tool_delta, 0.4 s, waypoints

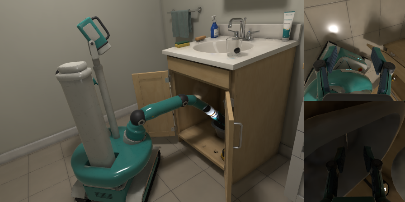R 475 972 1427, 68 73 7, 66 -65 39, 36. L -570 631 1638, 29 95 14, 90 -32 30, 65. Camera 1185, -6 43 90, 99 14 0

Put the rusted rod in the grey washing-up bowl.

R483525425500499500499 L500500500
